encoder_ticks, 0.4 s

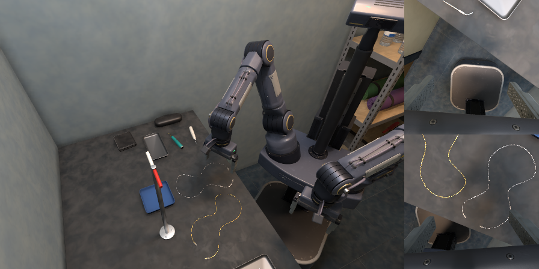R joints 3 9 1 101 -22 70 6, 409 -291 181, 0 0 -100, 0 -100 0, 110. L joints -26 26 0 93 -19 71 34, 439 79 181, 0 0 -100, 0 -100 0, 110. Torso joints 447. Base. Camera 980 38 964, -58 -42 -69, -58 81 0
2083,2155,2063,3196,1803,2849,2112,110,1751,2343,2047,3107,1833,2858,2432,110,447,0,0,2048

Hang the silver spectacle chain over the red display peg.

2085,2150,2062,3200,1804,2848,2108,110,1747,2340,2048,3109,1832,2858,2437,110,447,45,75,2159
